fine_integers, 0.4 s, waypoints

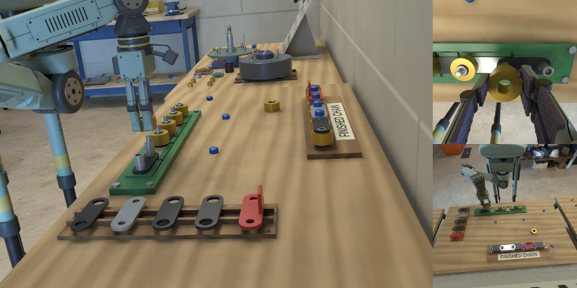R 523 -136 107, 0 0 -100, 11 -99 0, 42. Base. Camera 933 -1032 380, -26 90 -33, 96 25 -9
52280,-13635,10704,-31353,-1729,-30,4247,0,0,0

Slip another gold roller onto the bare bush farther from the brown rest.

52401,-13611,8691,-31355,-1721,-34,3182,2,-6,-1
